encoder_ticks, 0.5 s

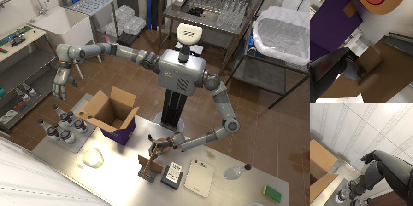R joints -11 89 40 99 98 -72 0, 514 -527 483, 18 10 -98, 98 12 19, 96, tips 17 -13 122, 29 106 123, 6 107 125, -18 107 121. L joints 38 53 -75 96 -91 -29 54, 580 35 174, 100 -7 4, 6 99 13, 0, tips 17 -39 123, 24 -54 125, 6 -52 125, -13 -50 121. Torso joints 756. Base. Camera 841 112 1195, -53 -19 -83, -39 92 4
1920,3055,2506,3170,3166,1234,2053,96,17,-13,122,29,106,123,6,107,125,-18,107,121,2475,2654,1192,3137,1013,1717,2664,0,17,-39,123,24,-54,125,6,-52,125,-13,-50,121,756,0,0,2048

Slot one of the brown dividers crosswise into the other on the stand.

1919,3054,2506,3171,3165,1234,2052,96,17,-13,122,29,106,124,6,107,125,-18,107,121,2476,2594,1148,3026,920,1670,2758,0,17,-44,121,24,-51,124,6,-51,124,-13,-49,121,757,0,0,2048
